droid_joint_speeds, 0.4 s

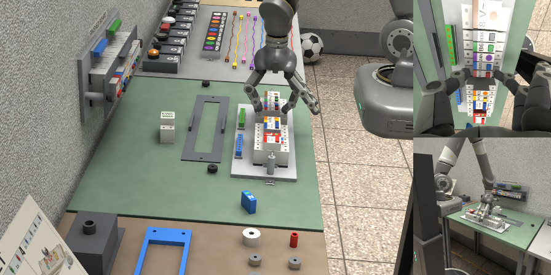R joints 29 17 3 140 -11 27 151, 364 -150 90, -2 0 -100, -100 -1 2, 51, tips 0 -38 175, 30 115 165, 0 36 177, -30 116 164. Torso joints 822. Camera 417 1530 837, 7 -89 -45, -100 -9 4

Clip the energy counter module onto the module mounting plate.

[-0.11, -0.12, 0.12, -0.33, -0.19, 0.52, -0.42, 0.62, 0.000, -0.010, 0.000, 0.000, 0.011, -0.009, 0.000, 0.008, 0.003, 0.000, 0.008, -0.006, 0.000]
